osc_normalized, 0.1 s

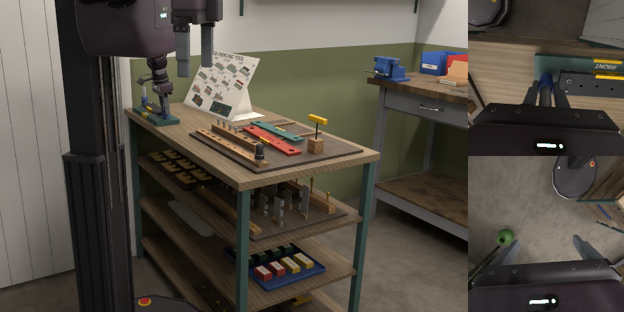R 338 -371 1236, 0 0 -100, 0 100 0, 110. L -169 652 882, 10 10 -99, -70 71 0, 29. Base. Camera 626 -1176 1361, -25 91 -33, 96 26 1

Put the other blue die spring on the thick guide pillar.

[0.000, 0.000, 0.000, 0.000, 0.000, 0.000, -1.00, 0.000, 0.000, 0.000, 0.000, 0.000, 0.000, 0.17, 0.000, 0.000, 0.000]
